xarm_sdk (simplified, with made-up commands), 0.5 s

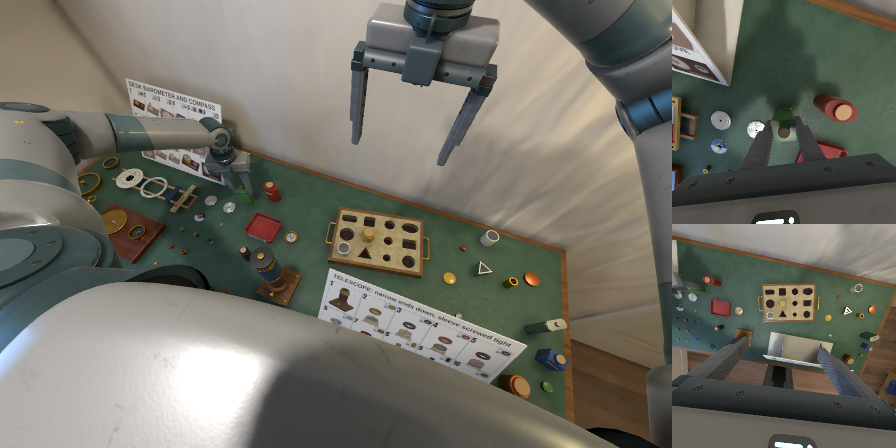R 441 35 527, 0 0 -100, 0 -100 0, 128. L 531 532 71, 0 0 -100, 38 -92 0, 39. Base. Camera 119 26 811, 46 17 -87, 34 -94 0
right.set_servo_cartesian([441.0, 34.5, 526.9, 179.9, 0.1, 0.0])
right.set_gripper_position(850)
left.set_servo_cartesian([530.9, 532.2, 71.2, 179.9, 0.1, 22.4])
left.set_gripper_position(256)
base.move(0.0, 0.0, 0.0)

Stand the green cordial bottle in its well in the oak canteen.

right.set_servo_cartesian([440.7, 34.4, 527.0, 179.9, 0.1, 0.0])
left.set_servo_cartesian([530.8, 531.7, 96.3, 180.0, 0.1, 22.4])
left.set_gripper_position(189)
base.move(0.0, 0.1, 0.0)
